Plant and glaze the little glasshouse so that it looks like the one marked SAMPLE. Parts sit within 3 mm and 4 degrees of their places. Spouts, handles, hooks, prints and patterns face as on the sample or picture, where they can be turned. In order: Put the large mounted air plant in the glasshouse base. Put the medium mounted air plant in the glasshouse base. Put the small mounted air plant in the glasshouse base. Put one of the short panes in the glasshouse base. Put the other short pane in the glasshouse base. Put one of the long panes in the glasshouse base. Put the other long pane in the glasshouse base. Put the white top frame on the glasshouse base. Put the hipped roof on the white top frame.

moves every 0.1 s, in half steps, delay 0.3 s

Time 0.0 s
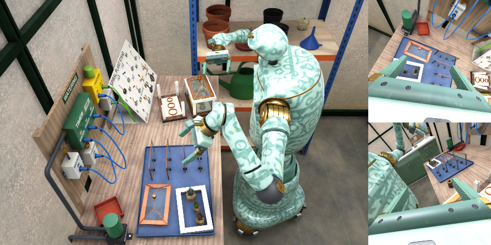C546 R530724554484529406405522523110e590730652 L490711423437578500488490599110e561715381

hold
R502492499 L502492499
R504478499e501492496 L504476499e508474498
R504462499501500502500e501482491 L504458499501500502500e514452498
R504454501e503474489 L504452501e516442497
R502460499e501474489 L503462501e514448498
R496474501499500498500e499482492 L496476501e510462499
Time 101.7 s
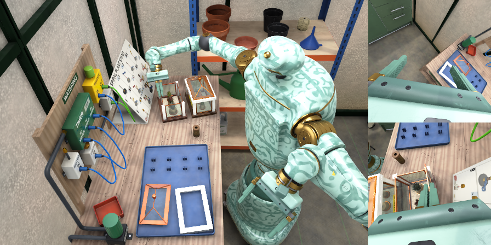C546 R458757554513574434402500480002e521708602 L542701349445578470441490580110e628702349

R501508502
hold
hold
hold
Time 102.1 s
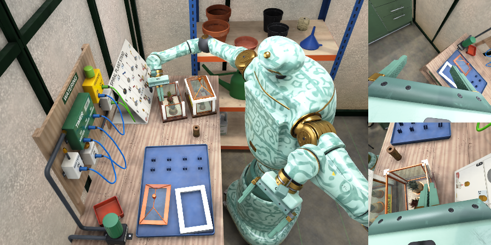C546 R458764554513574434402500480002e520710601 L542701349445578470441490580110e628702349

R501502502500500500513
hold
hold
hold
R501488502
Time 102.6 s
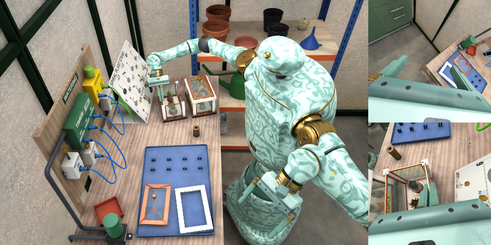C546 R458764554513574434402499480010e520710601 L542701349445578470441490580110e628702349

R499472509
R496452514
R497432516
R502424493
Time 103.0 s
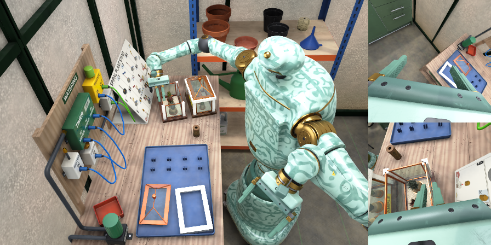C546 R458764554513574434402500480015e520710601 L542701349445578470441490580110e628702349

R509428457498500501500
R516436425497502499500
R520444407497504499500
R522452400497504499521e492490496
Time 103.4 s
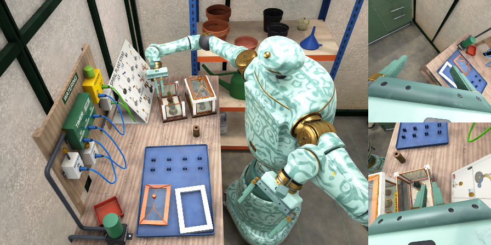C546 R457751555512574434402499481015e521706602 L542701349445578469441490580110e628702349

R521456396496504501500
R520460394496504501500
R518466393498504501500
R513470393497504499500
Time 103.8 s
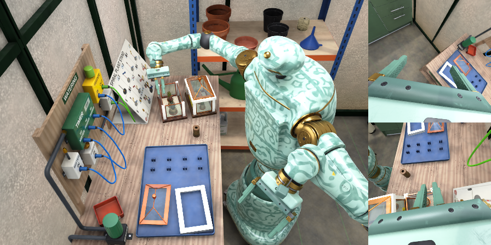C546 R461740538512574433402500483016e521704602 L542701349445578469441490580110e628702349

R508474390
R502482390498502501500
R497486387500502500500
R493492389500504500500
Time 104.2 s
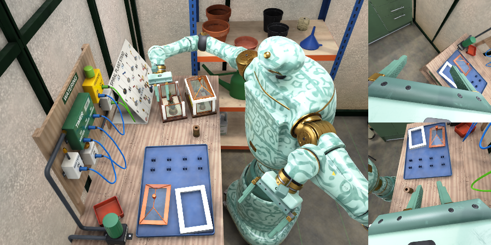C546 R465732515510573432401499485036e515705597 L542701349445578469441490580110e628701349

R489500390
R487508391501502502500
R487516391
R492522391501502502500
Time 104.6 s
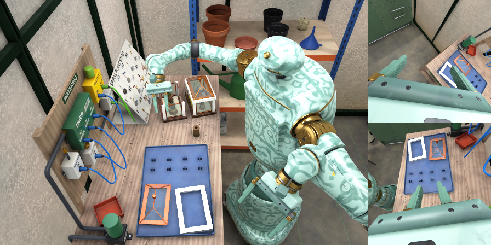C546 R465729492509573432401500487036e503708584 L542701349445578469441490580110e628701349

R499528393
R507536394498502501500
R513544399
R518550401496500501500
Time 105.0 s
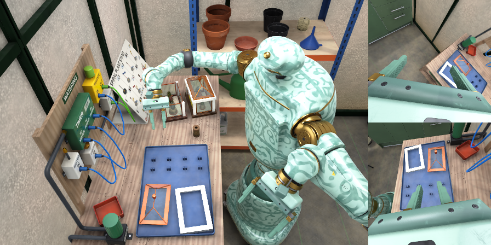C546 R463732469508573432401500488036e493710567 L542701349445578469441490580110e628701349

R524554406496500501500
R530556410496500499500
R534560411494500500500
R537562414494500500500
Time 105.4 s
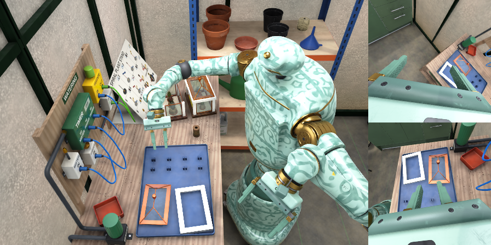C546 R465741447508572431401500488036e489715549 L542701349445578469441490580110e628701349

R536562419494502500500
R533562422
R532562424496500501500
R530560431496500499500
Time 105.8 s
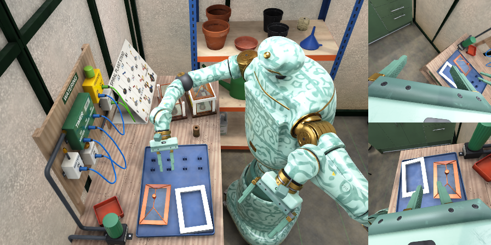C546 R472752428509570429401500488036e490723535 L542701349445578469441490580110e628701349

R526560439496500499500
R520558453
R511550475
R502534493
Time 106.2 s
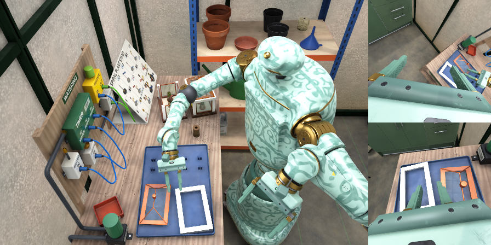C546 R479765412509567426401501488036e495730521 L542701349445578469441490580110e628701349

hold
hold
hold
R501510496
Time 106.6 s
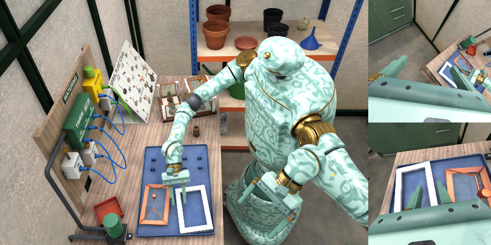C546 R482775405509566426401501488036e499734514 L542701349445578470441490580110e628702349

R501522491
R502530487
R502530487
R503526489
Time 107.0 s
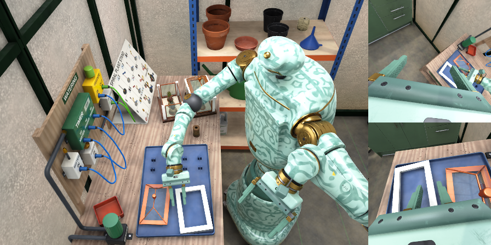C546 R482777404509566426401501488036e500735514 L542701349445578470441490580110e628702349

R502522493
R501512496
hold
hold
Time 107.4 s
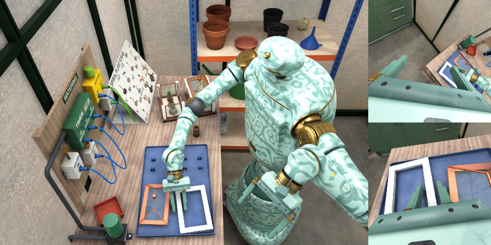C546 R482783402509566426401501488036e502737510 L542701349445578470441490580110e628702349

R501498502501500502464
hold
hold
hold
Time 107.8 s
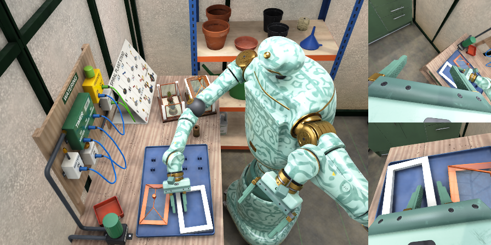C546 R482784401509566426401501488035e503738508 L542701349445578470441490580110e628702349

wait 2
R500482500
R499460504
R495438525500498500500
R492428547500496500500
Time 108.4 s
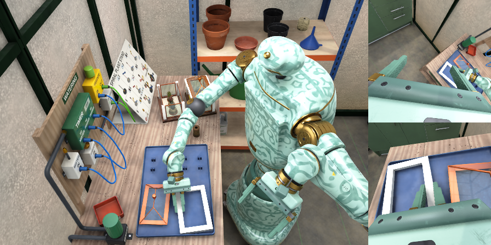C546 R482784401509567426401500488019e503738509 L542701349445578470441490580110e628702349

R486424568499494498500
R486426580499492498500
R484428587499492498500
R485430589499494498500
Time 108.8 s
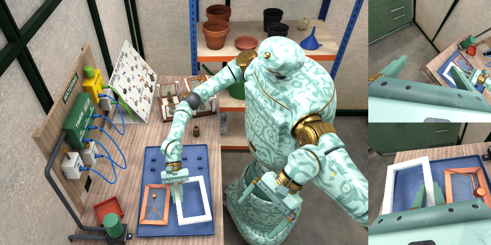C546 R481771408509567426401499487019e498733515 L542701349445578470442490580110e628702349

R485428589
R487428588500496500500
R489428588
R489426588
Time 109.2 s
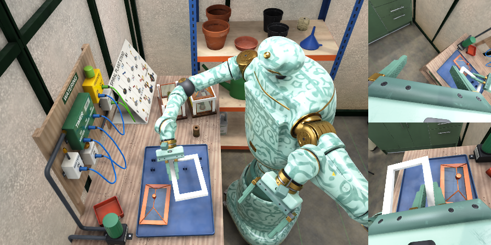C546 R477756426513566426401500483019e492727533 L542701349445578470442490580110e628702349

R489426588
R489426588499500498500
R488432590
R487438595499502498500
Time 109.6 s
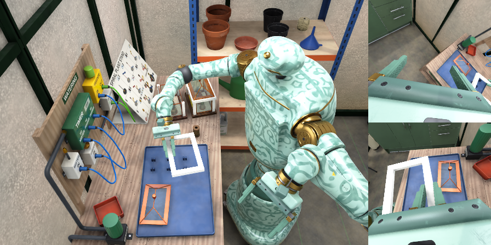C546 R475741444513566426402499482019e490719549 L542701349445578470442490580110e628702349

R487448601
R486460606
R484474611
R484488611
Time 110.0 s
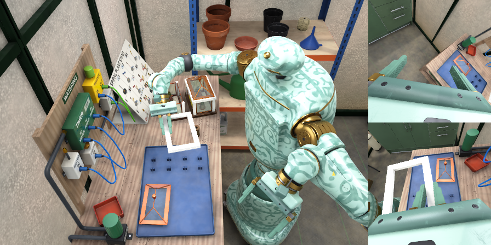C546 R472728463513566426401500483019e493712565 L542701349445578470442490580110e628702349

R482500613
R482510613
R484520613
R484526611
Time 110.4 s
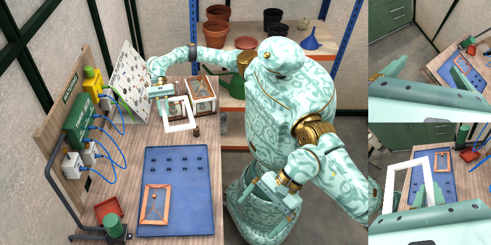C546 R469723486513566426401500483019e500709580 L542701349445578470442490580110e628702349

R481532609
R481536609502498499500
R484540604
R484542604
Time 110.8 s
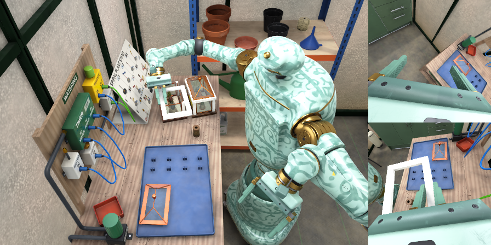C546 R465728509513566426402499483019e510708593 L542701349445578470442490580110e628702349

R483542602500498500500
R484542600
R485542595
R486542593
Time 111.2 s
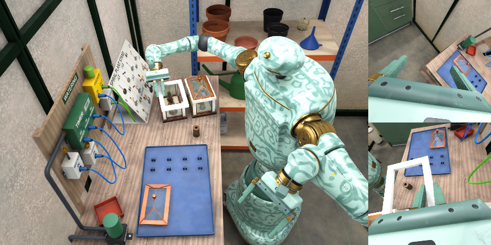C546 R461736531513566426402499482019e518706600 L542701349445578470442490580110e628702349

R486544587
R489544575
R493542549
R497536522
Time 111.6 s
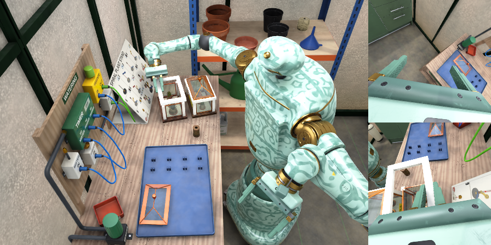C546 R457745550514566426402499481019e521707602 L542701349445578470441490580110e628702349

R499522504502498499500
R500508500
hold
hold
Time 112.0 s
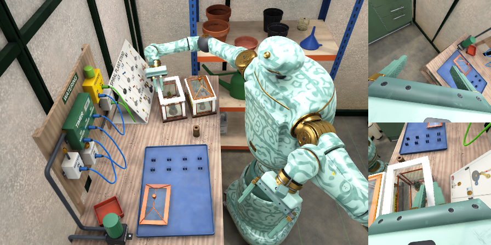C546 R456753559514566426402499481019e520709601 L542701349445578470441490580110e628702349

R504500499501500508500
R507504496502500514500
R508506498
R504508501501500504500
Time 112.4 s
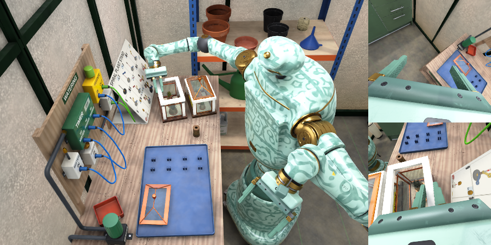C546 R456753559514567427402499480019e519709600 L542701349445578470441490580110e628702349

R499508504
R500504506
R501502504497500499500
R501504502496500499500
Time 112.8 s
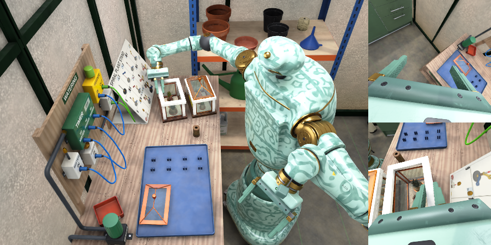C546 R457755559510568428402493480019e522708603 L542701349445578470441490580110e628702349

R497506499497500497500
R495506497499500496500
R497508497500500494500
R499512498501500491500
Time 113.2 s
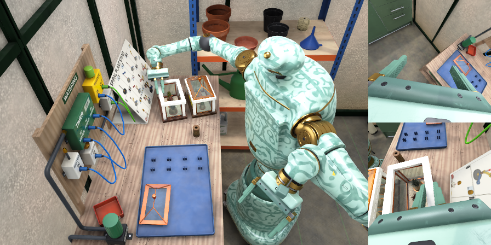C546 R456756559510567426402493480019e522708603 L542701349445578470441490580110e628702349

R500510500502500493500
hold
hold
hold
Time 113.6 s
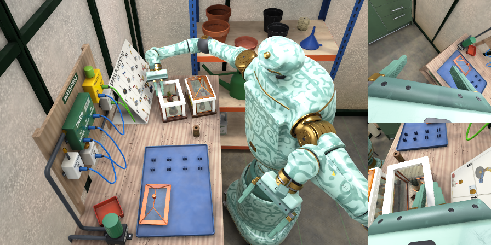C546 R456758559514567427402498480019e520710601 L542701349445578470441490580110e628702349

hold
R502500499500500500510
R502500499500500500509
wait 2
R501496502
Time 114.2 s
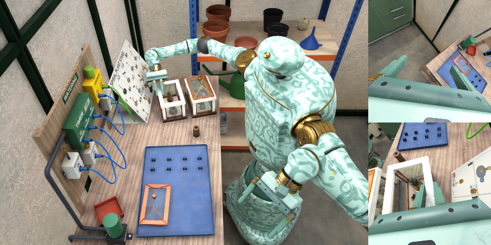C546 R456758559514567427402499480028e519711600 L542701349445578470441490580110e628702349

R498482507
R496464512
R497444509
R501432496501502502500
R506438460503504501500
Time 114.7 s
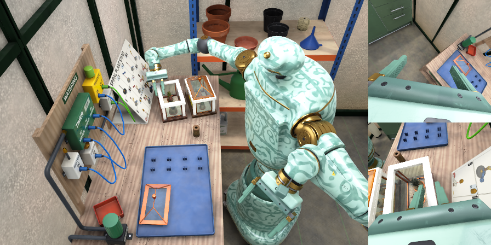C546 R456757560514567427402499480028e519710600 L542701349445578470441490580110e628702349

R511450425503506501500
R512462403504506501500
R513468397504508501509
R514470394504508501500e489494493
